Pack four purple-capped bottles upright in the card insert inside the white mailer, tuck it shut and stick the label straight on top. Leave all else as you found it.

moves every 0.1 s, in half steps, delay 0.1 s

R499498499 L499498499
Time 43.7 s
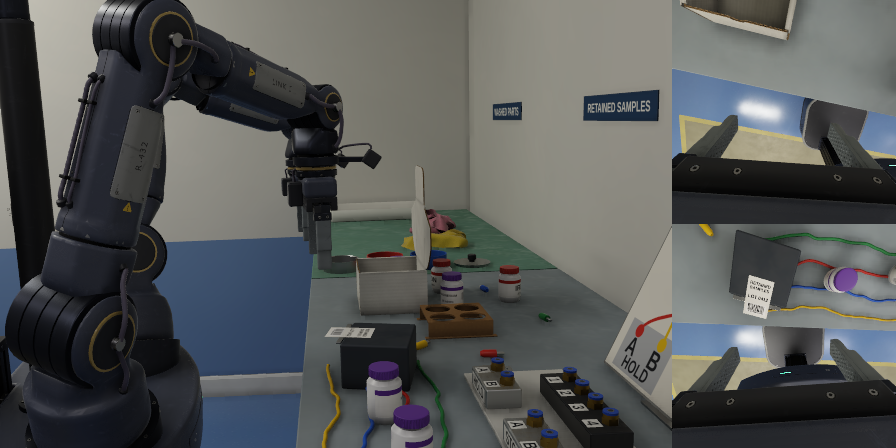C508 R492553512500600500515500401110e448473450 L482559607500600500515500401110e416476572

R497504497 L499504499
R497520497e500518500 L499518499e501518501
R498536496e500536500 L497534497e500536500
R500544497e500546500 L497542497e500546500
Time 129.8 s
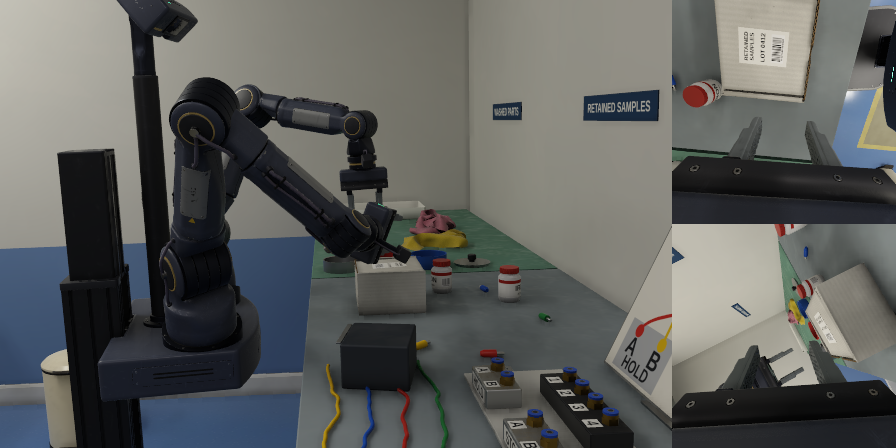C508 R527557596541517590463593500060e449494523 L516560655504600500400504498059e445488692

hold
hold
L498498500
hold
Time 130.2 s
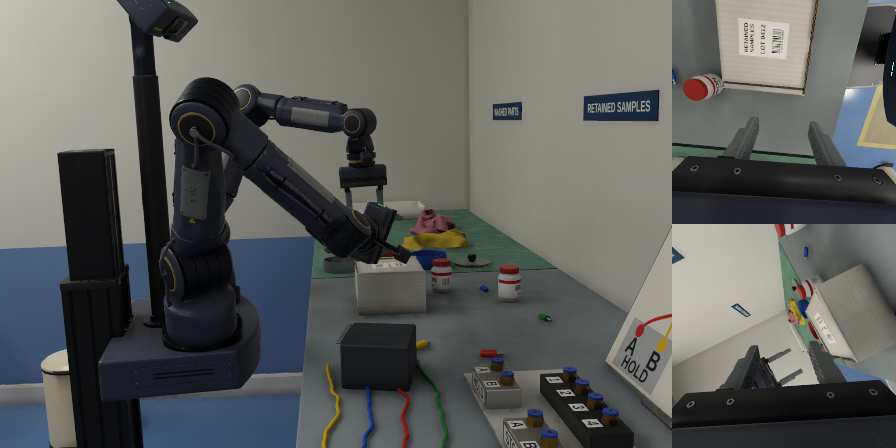C508 R527557596541517590462593500060e449494523 L516560657504600500400504498059e444488692

hold
hold
hold
hold
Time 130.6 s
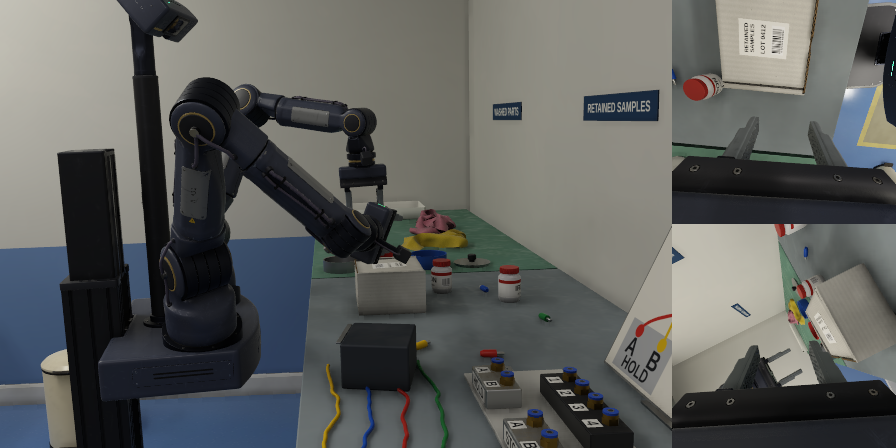C508 R527557596541517590463593500060e449494523 L516560657504600500400504498059e444488692

hold
hold
hold
hold
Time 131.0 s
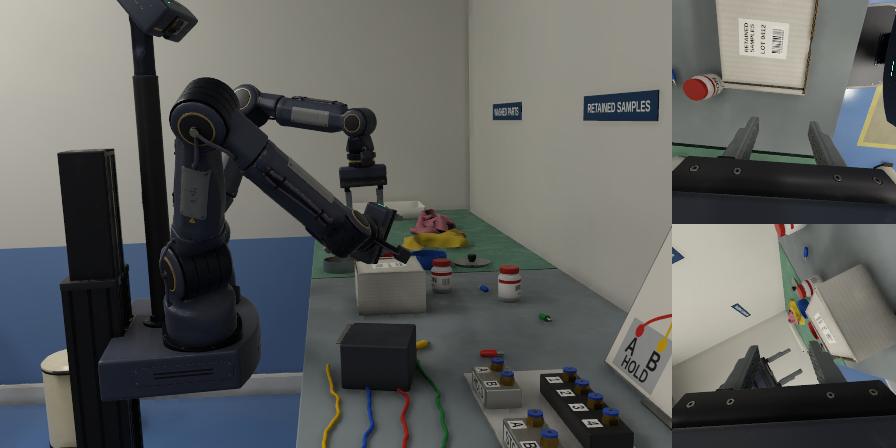C508 R527557596541517590463593500060e449494523 L516560657504600500400504498059e444488692

done
